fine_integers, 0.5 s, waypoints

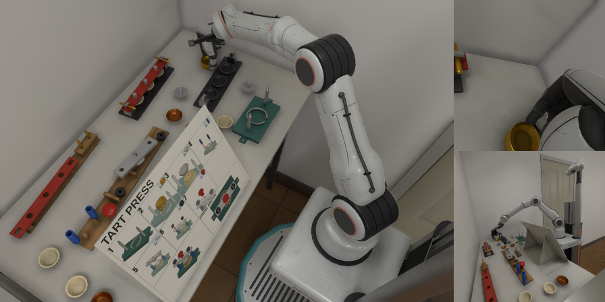R 756 -331 32, 1 -1 -100, 83 -56 2, 32, tips 21 30 176, 21 105 178, 9 62 105, -14 57 93, -30 55 84. Base. Camera 152 467 973, 29 -45 -84, -83 -56 2
75603,-33095,3229,27598,14601,75,3237,2123,2961,17648,2138,10474,17790,886,6183,10467,-1407,5710,9314,-3017,5545,8408,0,0,0

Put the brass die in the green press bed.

74145,-32522,5365,28148,13539,127,1507,2433,6110,16806,2569,7365,16951,891,6167,9535,-1392,5805,8487,-2879,5675,7712,-18,10,0
